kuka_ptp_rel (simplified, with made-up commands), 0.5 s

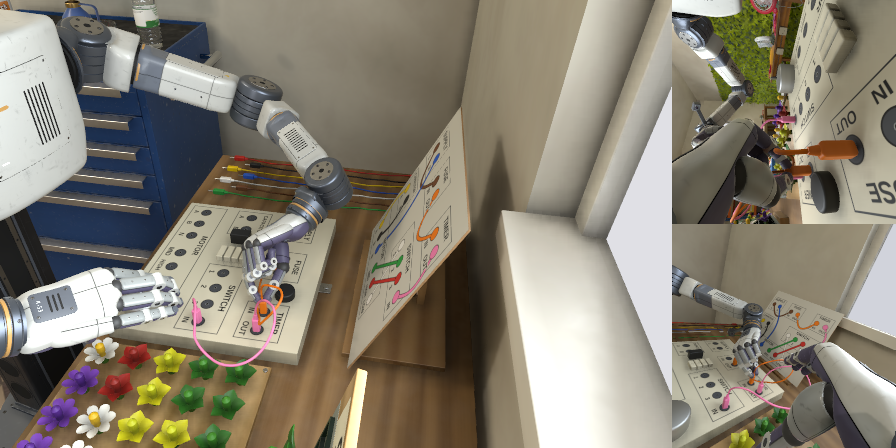R joints 15 64 -7 120 108 -52 -15, 462 -207 188, 4 56 -82, 67 60 44, 96, tips 15 -12 123, 21 106 124, 4 106 125, -13 107 122, -28 104 102. L joints 66 29 -76 74 133 -67 -136, 547 -13 65, 25 -70 -67, 86 48 -18, 0, tips 12 -42 122, 17 -57 124, 7 -45 63, -10 -43 56, -22 -42 51. Torso joints 616. Base. Camera 850 -546 661, -26 76 -60, 94 34 2

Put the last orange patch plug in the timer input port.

R: PTP_REL {A1 -0.79, A2 0.34, A3 0.69, A4 0.44, A5 0.26, A6 0.27, A7 -0.11}
L: PTP_REL {A1 2.02, A2 1.20, A3 0.25, A4 2.93, A5 -0.52, A6 -0.18, A7 3.96}
L: GRIP(16.3)
L: SET_thumb({thumb_x -1.2, thumb_y 29.3, thumb_z 7.0})
L: SET_index({index_x -4.6, index_y -28.6, index_z 7.7})
L: SET_middle({middle_x -0.6, middle_y 1.0, middle_z 8.3})
L: SET_ring({ring_x 0.3, ring_y 2.7, ring_z 9.4})
L: SET_little({little_x 0.6, little_y 2.9, little_z 8.1})
